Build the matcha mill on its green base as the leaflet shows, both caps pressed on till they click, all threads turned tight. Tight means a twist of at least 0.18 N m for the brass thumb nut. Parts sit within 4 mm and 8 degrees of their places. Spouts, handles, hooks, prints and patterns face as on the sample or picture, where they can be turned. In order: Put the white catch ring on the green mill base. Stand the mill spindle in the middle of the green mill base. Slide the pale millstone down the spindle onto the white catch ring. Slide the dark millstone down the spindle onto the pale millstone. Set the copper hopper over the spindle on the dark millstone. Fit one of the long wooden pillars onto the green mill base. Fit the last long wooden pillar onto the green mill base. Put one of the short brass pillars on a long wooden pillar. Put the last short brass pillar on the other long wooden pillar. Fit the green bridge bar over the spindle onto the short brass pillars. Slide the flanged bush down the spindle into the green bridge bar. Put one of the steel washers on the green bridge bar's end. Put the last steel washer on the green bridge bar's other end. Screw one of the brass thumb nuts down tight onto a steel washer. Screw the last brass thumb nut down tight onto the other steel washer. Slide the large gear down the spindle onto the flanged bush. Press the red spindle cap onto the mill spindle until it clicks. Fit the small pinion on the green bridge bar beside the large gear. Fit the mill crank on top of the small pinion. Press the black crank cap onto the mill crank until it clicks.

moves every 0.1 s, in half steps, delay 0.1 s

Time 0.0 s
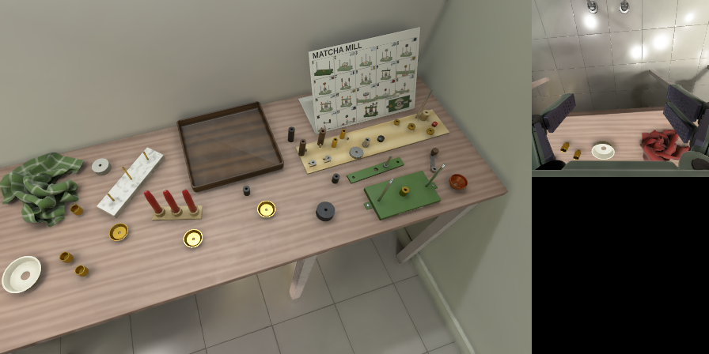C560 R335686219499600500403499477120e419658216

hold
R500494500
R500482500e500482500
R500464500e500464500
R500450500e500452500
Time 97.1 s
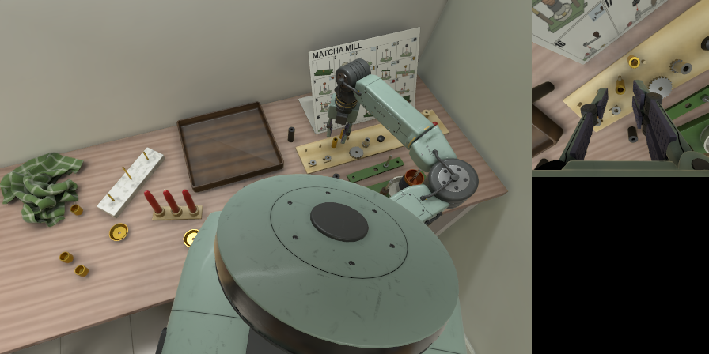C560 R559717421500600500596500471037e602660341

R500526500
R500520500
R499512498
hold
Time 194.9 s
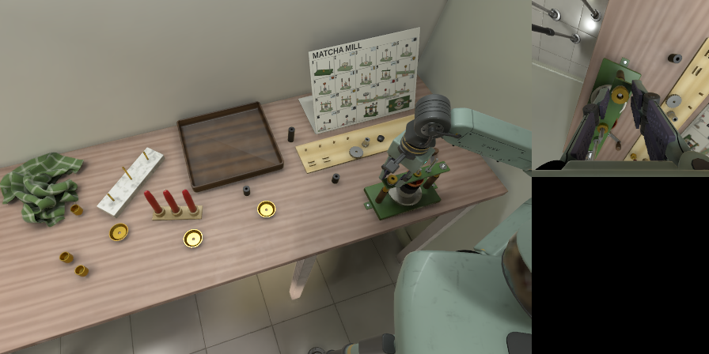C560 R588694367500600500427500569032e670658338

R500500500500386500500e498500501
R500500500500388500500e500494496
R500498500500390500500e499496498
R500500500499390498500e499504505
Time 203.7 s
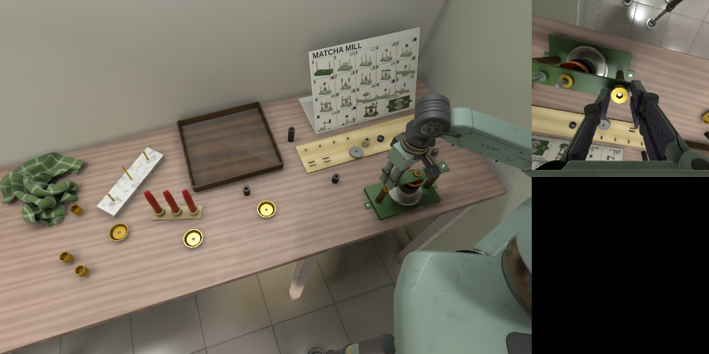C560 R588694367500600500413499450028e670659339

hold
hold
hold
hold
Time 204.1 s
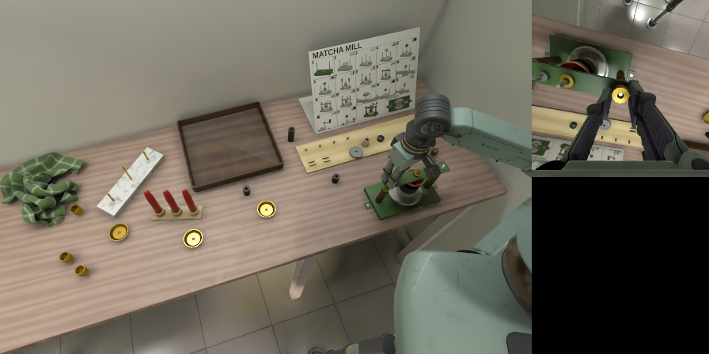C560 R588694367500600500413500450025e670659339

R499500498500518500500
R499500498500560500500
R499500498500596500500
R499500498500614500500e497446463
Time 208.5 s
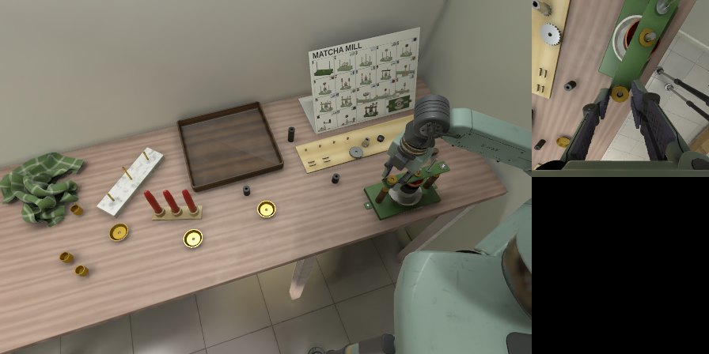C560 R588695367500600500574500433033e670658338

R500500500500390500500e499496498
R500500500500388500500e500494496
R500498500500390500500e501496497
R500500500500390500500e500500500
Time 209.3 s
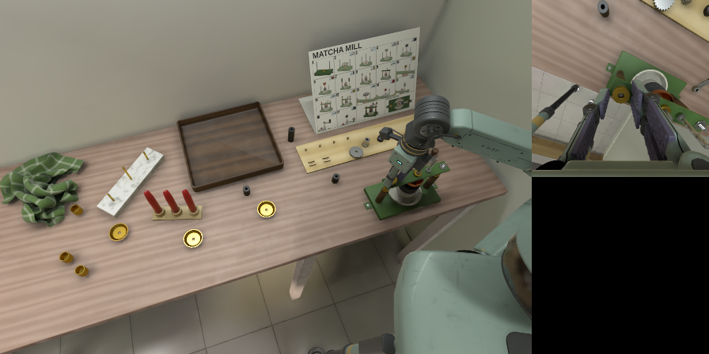C560 R588694367500600500567500575033e670657338

R500500500500390500500e500502500
R500498500500390500500e501496497
R500500500500390500500e500500500
R500502500498390501500e500502500
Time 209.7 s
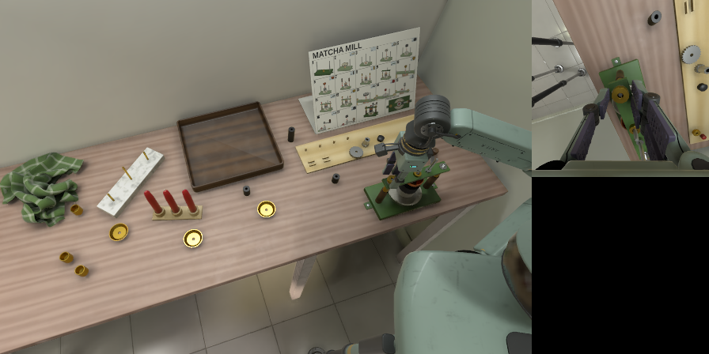C560 R588694367500600501493499600033e670658338

R500502500498388501500e500496496
R500500500500390500500e501496497
R500498500500388500500e498498501
R500500500500388500500e498498501
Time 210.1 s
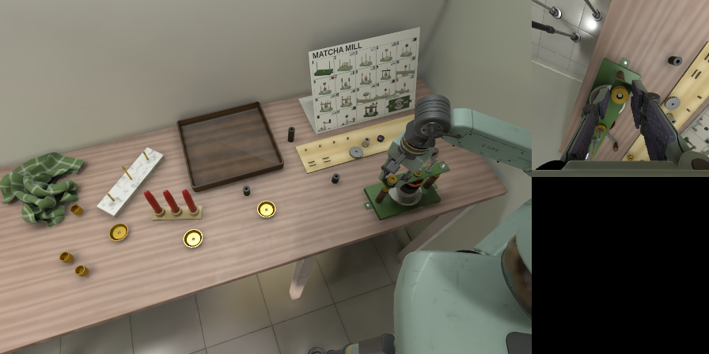C560 R588695367499600500425499566033e670658338

R500500500500390500500e500494496
R502500499500390500500e499508505
R500500500500392500500e499506505
R500500500500426500500
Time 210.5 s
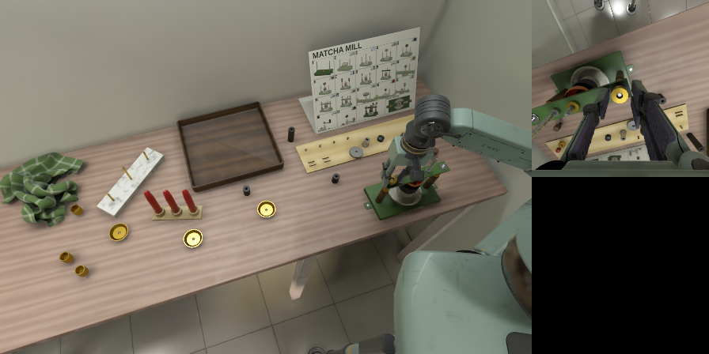C560 R588694367500600500400500492033e670658338

R500500500500466500500e500500500
R500500500500492500500
R500500500500500500481
hold
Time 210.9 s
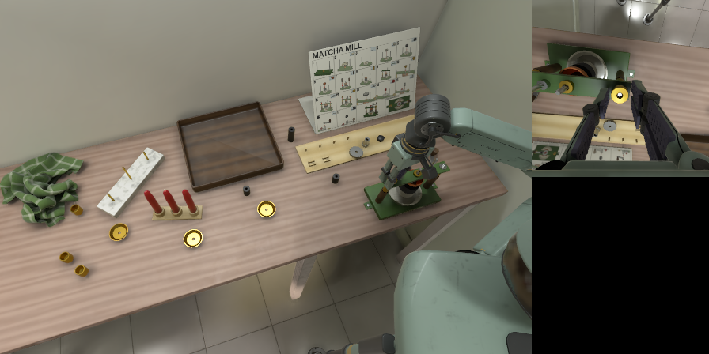C560 R588694367500600500408499460033e670659338

R500500500
hold
hold
hold
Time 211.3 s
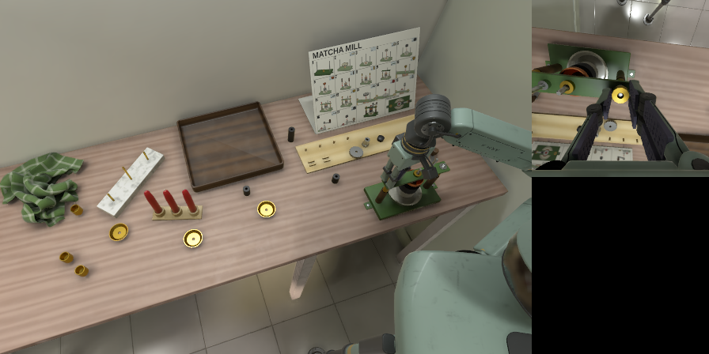C560 R588694367500600500408500460025e670659338

hold
hold
R497500499500502500500
R497500499500536500500
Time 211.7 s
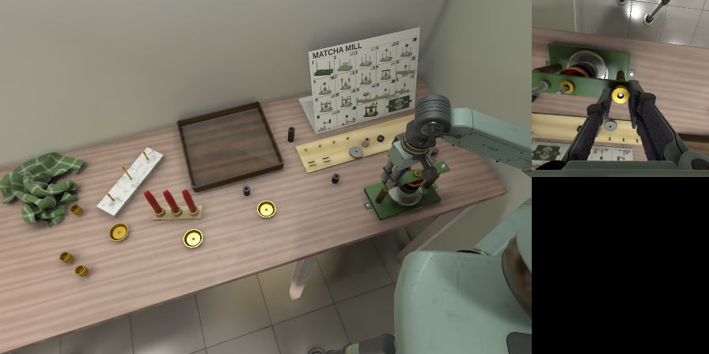C560 R588694367500600500408500460024e670659338

R497500499500580500500
R497500499500610500500
R498500501500616500500e497454467
R498500501500614500500e498480488
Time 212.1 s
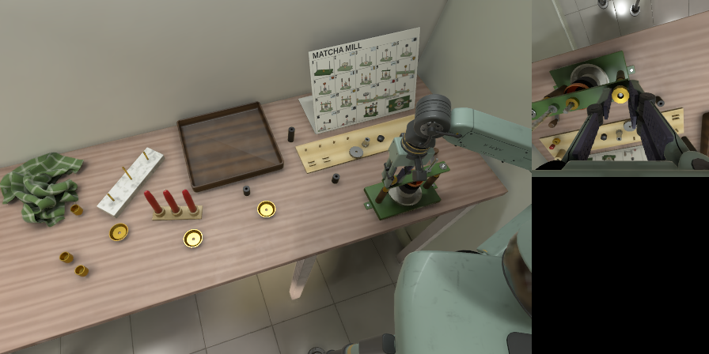C560 R588694367500600500400500506024e670651333

R498500501502616499500e500504504
R498500501502616499500e500504504
R498500501500616500500e499498498
R498500501500616500500e499496498
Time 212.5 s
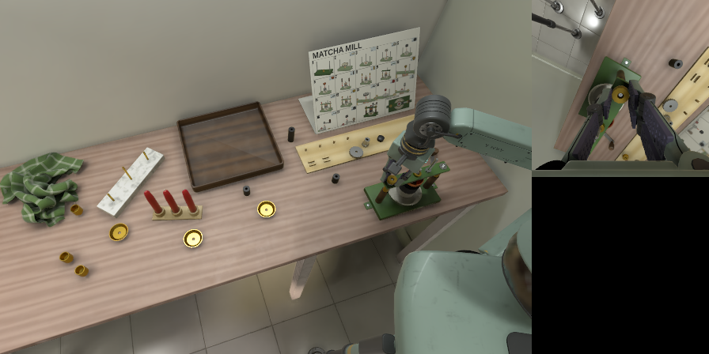C560 R588695367500600500435500576024e670650332

R500500500500616500500e500500500
R500500500500614500500e500498500
R500500500502616499500e498494497
R500500500502614499500e499496498
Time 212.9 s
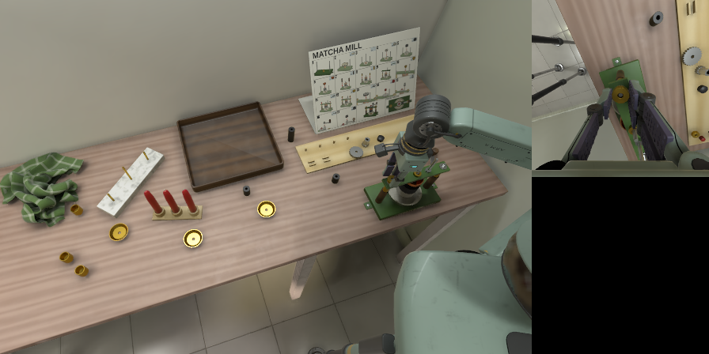C560 R588695367500600500512500599024e670649332

R500500500502614499500e500500500
R500498500502616499500e499506507
R500498500502616499500e500504504
R499498498502616499500e499496498
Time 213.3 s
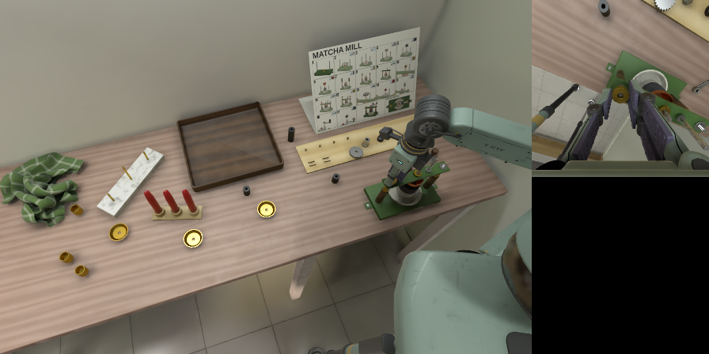C560 R588695367500600500573500568024e670649332

R499498498502614499500e498494497
R499498498500614500500e498498501
R499498498499614498500e498496501
R499498498499616498500e496490498
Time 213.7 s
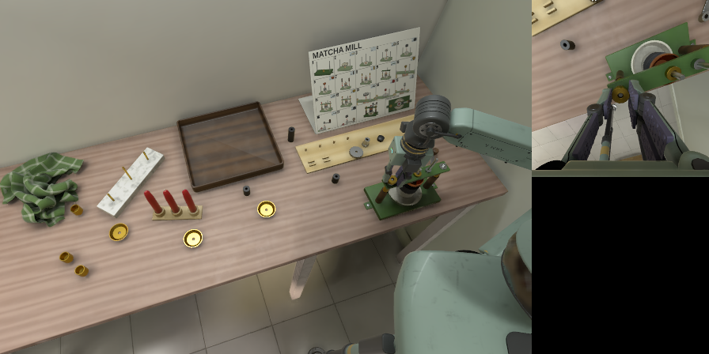C560 R588695367500600500599500483024e670649332

R499498498500614500500e498494497
R499498498500612500500e498500501
R499498498500614500500e497484490
R499498498500614500500e498480488
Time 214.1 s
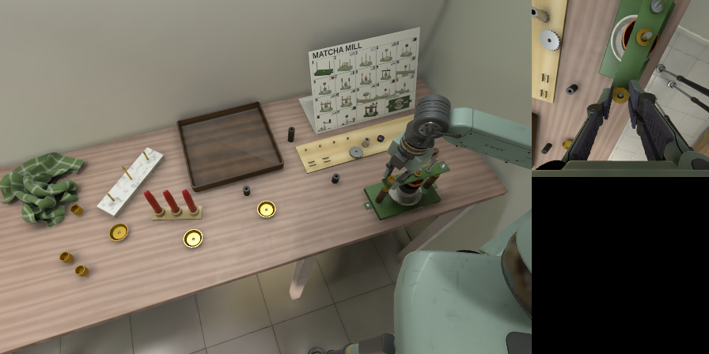C560 R588695367500600500554500416024e669649331

R499498498500610500500e495472482
R499498498500576500500
R499498498500536500500
hold
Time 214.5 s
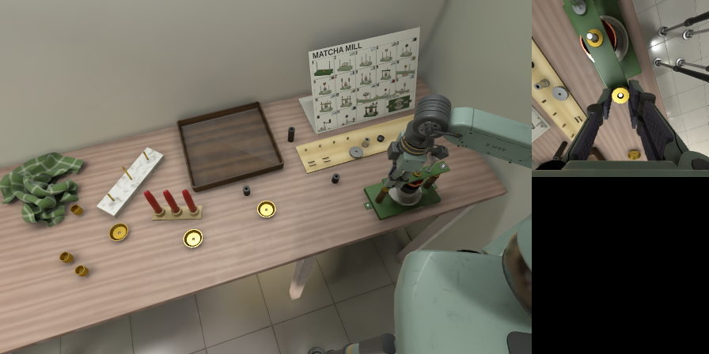C560 R588695367500600500486500401024e669643328

hold
R497498499500498500510
R497498499500498500508
hold
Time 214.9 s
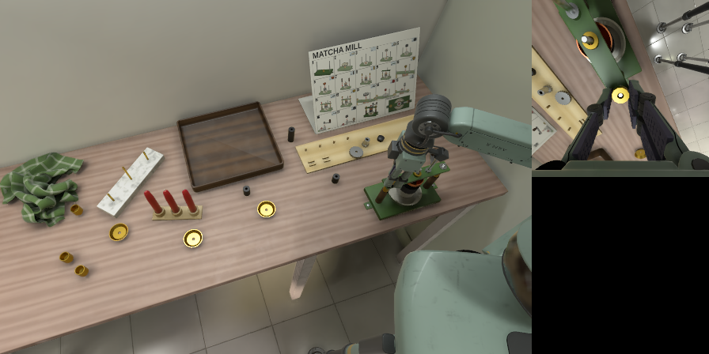C560 R588695367500600500482500402026e668643327

hold
hold
R500500500500488500500
R500502500500470500500
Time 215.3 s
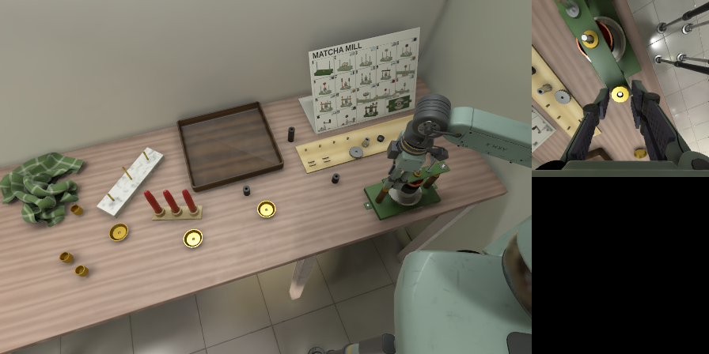C560 R588694367500600500482500402032e668643327

R500502500500440500500e507542528
R500502500500412500500
R500500500500396500500
R500500500500394500500
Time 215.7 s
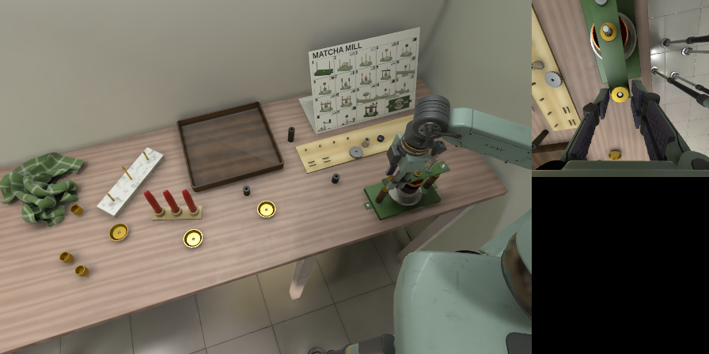C560 R588695367500600500522500402032e670650333

R500500500500390500500e498538529
R500502500499392498500e499510510
R500500500499392498500e498496501
R500500500500390500500e501498497
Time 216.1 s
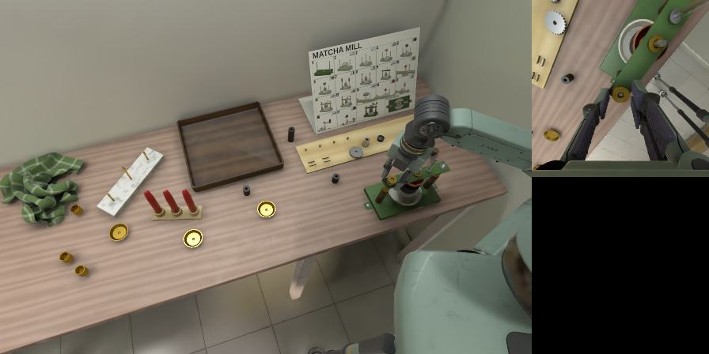C560 R588695367500600500583500445032e670658338

R500500500500390500500e501498497
R500500500500390500500e501504502
R500498500500390500500e500508504
R500500500498392501500e500502500
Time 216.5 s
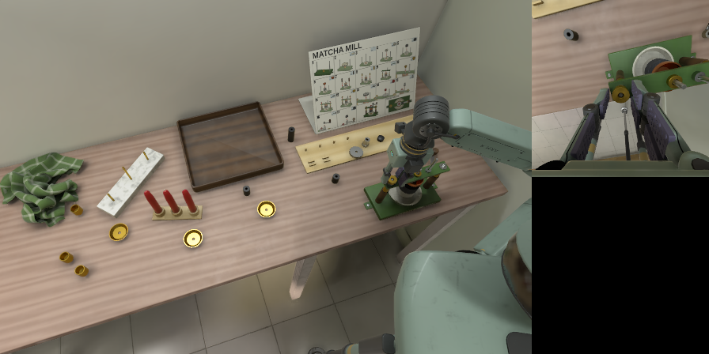C560 R588695367500600500598500520032e670658338

R500500500500390500500e500494496
R500500500500392500500e501494495
R500500500500392500500e500500500
R500500500500392500500e501498497
